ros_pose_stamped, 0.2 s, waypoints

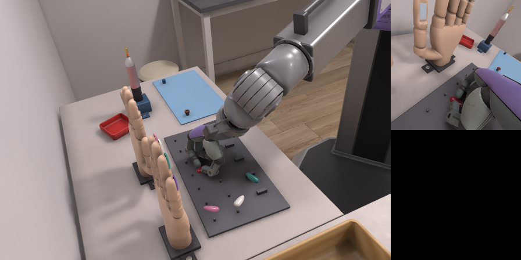R 712 -269 803, 28 1 -96, -32 -94 -10, 0, tips 18 36 104, 19 58 104, 7 33 78, -8 30 70, -17 31 62. Base. Camera 1126 35 1312, -64 -47 -61, -52 85 -11
pose: {position: {x: 0.7117, y: -0.2687, z: 0.8027}, orientation: {x: -0.976, y: 0.167, z: -0.137, w: 0.026}}
gripper: {position: 0.0000}
thumb: {thumb_x: 0.0179, thumb_y: 0.0360, thumb_z: 0.1042}
index: {index_x: 0.0189, index_y: 0.0584, index_z: 0.1036}
middle: {middle_x: 0.0069, middle_y: 0.0334, middle_z: 0.0779}
ring: {ring_x: -0.0085, ring_y: 0.0299, ring_z: 0.0702}
little: {little_x: -0.0174, little_y: 0.0310, little_z: 0.0624}
base: {forward: 0.0000, left: 0.0000, turn_left: 0.000}

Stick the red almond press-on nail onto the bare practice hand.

pose: {position: {x: 0.7122, y: -0.2682, z: 0.8065}, orientation: {x: -0.976, y: 0.167, z: -0.137, w: 0.026}}
thumb: {thumb_x: 0.0172, thumb_y: 0.0371, thumb_z: 0.1029}
index: {index_x: 0.0193, index_y: 0.0553, index_z: 0.1022}
middle: {middle_x: 0.0068, middle_y: 0.0339, middle_z: 0.0788}
ring: {ring_x: -0.0086, ring_y: 0.0293, ring_z: 0.0694}
little: {little_x: -0.0169, little_y: 0.0315, little_z: 0.0632}
base: {forward: 0.0001, left: 0.0000, turn_left: 0.000}
